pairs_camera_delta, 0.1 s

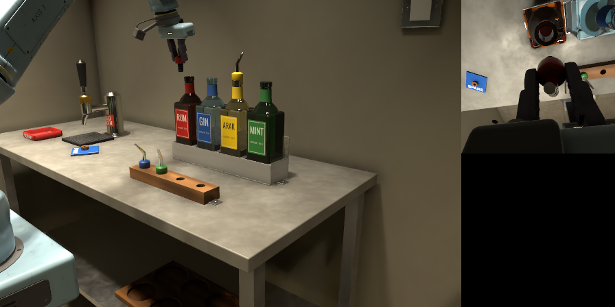R -153 -274 1076, 17 88 45, 75 18 -64, 27. Base. Camera 343, -1 -96 -28

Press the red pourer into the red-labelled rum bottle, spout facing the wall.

position x=+0 y=+0 z=-1 grip=-10 | base forward=+0 left=+0 turn_left=+0.0
